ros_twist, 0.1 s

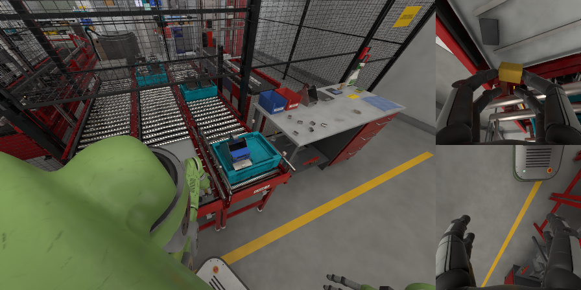R 355 -292 198, 0 0 -100, 0 100 0, 126, tips 18 -74 147, 18 74 147, -18 74 147, -18 -74 147. L 361 373 73, 19 -21 -96, 72 69 -1, 32, tips 18 23 146, 18 -25 146, -18 -18 145, -18 18 145. Base. Head 43 46. Camera 90 55 883, 51 48 -72, 68 -73 0

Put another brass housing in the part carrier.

right_twist: {linear: {x: 0.000, y: 0.000, z: 0.000}, angular: {x: 0.00, y: 0.00, z: 0.00}}
right_gripper: {position: 0.126}
right_thumb: {thumb_x: 0.000, thumb_y: 0.000, thumb_z: 0.000}
right_index: {index_x: 0.000, index_y: 0.000, index_z: 0.000}
right_middle: {middle_x: 0.000, middle_y: 0.000, middle_z: 0.000}
right_ring: {ring_x: 0.000, ring_y: 0.000, ring_z: 0.000}
left_twist: {linear: {x: 0.033, y: 0.101, z: 0.174}, angular: {x: -0.10, y: 0.00, z: 0.18}}
left_gripper: {position: 0.017}
left_thumb: {thumb_x: 0.000, thumb_y: 0.000, thumb_z: 0.000}
left_index: {index_x: 0.000, index_y: 0.000, index_z: 0.000}
left_middle: {middle_x: 0.000, middle_y: 0.000, middle_z: 0.000}
left_ring: {ring_x: 0.000, ring_y: 0.000, ring_z: 0.000}
cmd_vel: {linear: {x: 0.000, y: 0.000}, angular: {z: 0.00}}
head: {pan: 0.00, tilt: 0.00}
